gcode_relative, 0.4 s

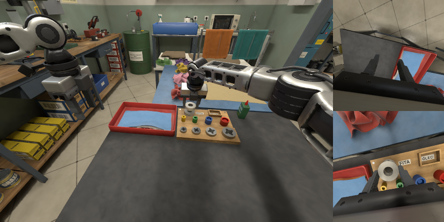R 633 -121 67, 22 -3 -97, -11 -99 0, 53. L 437 253 193, 0 -1 -100, 99 -10 0, 50. Base. Head 0 39. Camera 126 0 439, 78 0 -63, 0 -100 0

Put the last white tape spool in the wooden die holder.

T1 G91 G1 X0.0 Y0.0 Z-7.0 A0.0 B0.0 C0.0 S48.0
